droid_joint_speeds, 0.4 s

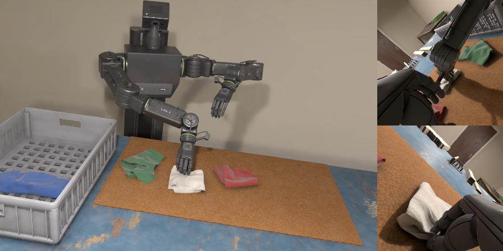R joints 82 -7 -99 56 39 -75 92, 652 71 17, 18 -6 -98, 94 -28 19, 1, tips 13 28 106, 18 42 105, 3 41 106, -11 40 103, -24 40 92. L joints 93 83 -81 129 92 -52 8, 444 233 177, 13 -12 -98, -75 63 -17, 40, tips 13 -13 104, 18 -66 105, 3 -65 105, -11 -66 102, -23 -68 92. Torso joints 621. Base. Camera 1890 -299 807, -88 25 -41, 23 97 10

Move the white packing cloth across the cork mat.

[0.00, -0.01, -0.01, -0.01, -0.04, 0.01, 0.02, 1.00, 0.002, 0.019, -0.008, -0.002, -0.012, -0.006, 0.002, -0.006, -0.004, 0.000, 0.000, 0.000, 0.000, 0.000, 0.000, 0.00, 0.00, 0.00, 0.00, 0.00, 0.00, 0.00, 0.50, 0.000, 0.000, 0.000, 0.000, 0.000, 0.000, 0.000, 0.000, 0.000, 0.000, 0.000, 0.000, 0.000, 0.000, 0.000, 0.000, 0.000, 0.000, 0.000]
